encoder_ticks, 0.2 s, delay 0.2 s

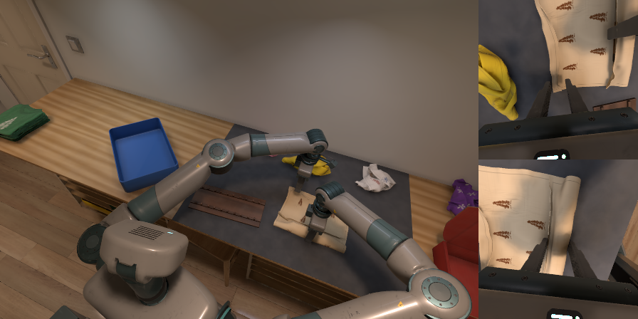R joints 123 47 -120 115 -72 77 -38, 540 -265 916, 0 0 -100, -99 -15 0, 50. L joints 106 -14 -102 40 112 -92 -29, 693 -147 957, 0 1 -100, -99 -14 0, 34. Torso joints 571. Base. Camera -1 -242 1820, 59 33 -74, 52 -85 3
3448,2582,683,3354,1228,2923,1612,50,3259,1887,890,2507,3319,996,1723,34,571,0,0,2048

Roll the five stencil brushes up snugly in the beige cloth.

3453,2583,687,3351,1235,2931,1608,50,3259,1887,890,2507,3319,996,1723,34,571,0,0,2048
